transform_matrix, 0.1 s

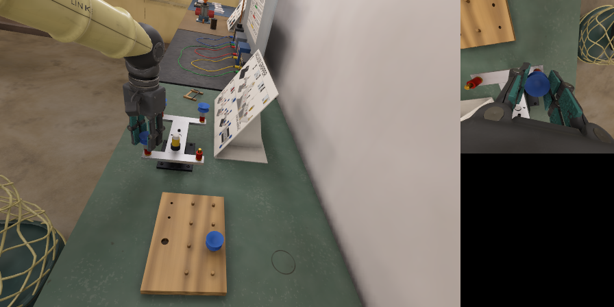R 683 -52 989, 0 0 -100, -87 50 0, 35. Camera 762 -584 1390, 21 75 -62, 98 -13 17
matrix: -0.499 -0.867 0.000 0.683 -0.867 0.499 -0.003 -0.052 0.002 -0.001 -1.000 0.989; gripper: 0.035

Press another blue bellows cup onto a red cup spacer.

matrix: -0.500 -0.866 -0.004 0.683 -0.866 0.500 -0.002 -0.052 0.004 0.002 -1.000 0.993; gripper: 0.000
